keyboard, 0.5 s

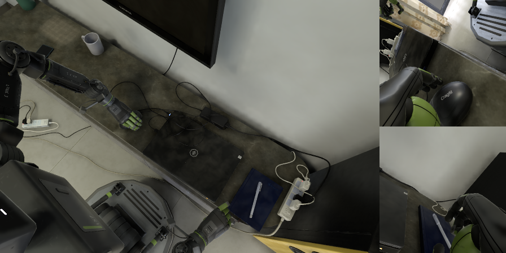R 121 938 46, 42 82 38, 62 -57 54, 24, tips 17 20 106, 16 74 108, 6 43 75, -10 40 66, -22 39 60. L -281 1010 450, 27 94 20, -62 0 79, 96, tips 16 10 124, 21 -103 125, 4 -104 125, -12 -104 121, -28 -102 103. Camera 1029, 0 93 38, 100 0 0

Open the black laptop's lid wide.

L> r16 thumb -1 0 0
